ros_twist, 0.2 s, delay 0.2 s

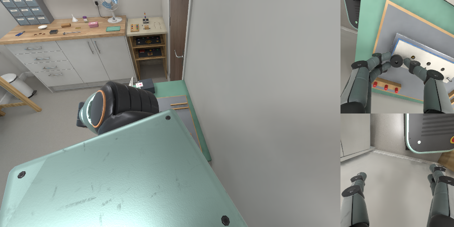R 184 -266 627, 3 -4 -100, 2 100 -4, 126, tips 0 -75 146, 12 74 147, -12 74 147. L 227 361 937, 0 0 -100, -4 100 0, 25, tips 0 22 145, 12 -20 146, -12 -21 147. Base. Head 65 54. Camera 82 67 1682, 25 53 -81, 90 -43 0

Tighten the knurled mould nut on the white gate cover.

right_twist: {linear: {x: 0.000, y: 0.000, z: 0.000}, angular: {x: 0.00, y: 0.00, z: 0.00}}
right_gripper: {position: 0.126}
right_thumb: {thumb_x: 0.000, thumb_y: 0.000, thumb_z: 0.000}
right_index: {index_x: 0.000, index_y: 0.000, index_z: 0.000}
right_middle: {middle_x: 0.000, middle_y: 0.000, middle_z: 0.000}
left_twist: {linear: {x: 0.001, y: -0.004, z: 0.001}, angular: {x: -0.02, y: -0.04, z: 2.06}}
left_gripper: {position: 0.026}
left_thumb: {thumb_x: 0.000, thumb_y: 0.000, thumb_z: 0.000}
left_index: {index_x: 0.000, index_y: 0.000, index_z: 0.000}
left_middle: {middle_x: 0.000, middle_y: 0.000, middle_z: 0.000}
cmd_vel: {linear: {x: 0.000, y: 0.000}, angular: {z: 0.00}}
head: {pan: 0.00, tilt: 0.00}
